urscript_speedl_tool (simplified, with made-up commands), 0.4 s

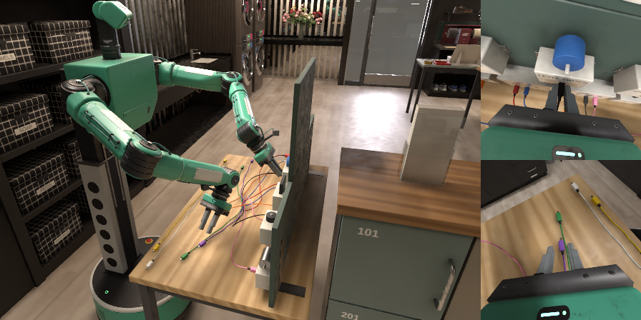R -137 765 959, -40 76 -51, -79 0 61, 28. L 153 630 1148, 61 77 -18, -30 1 -96, 13. Base. Camera 1649, 0 45 89, 100 1 0

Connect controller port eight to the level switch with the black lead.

right: speedl(in_tool([-0.001, -0.002, 0.001, 0.00, 0.00, 0.00]), a=5)
right: rq_move(191)
left: speedl(in_tool([-0.018, 0.001, -0.013, 0.00, 0.00, 0.00]), a=5)
left: rq_move(255)
set_base([0.001, 0.000, -0.001])
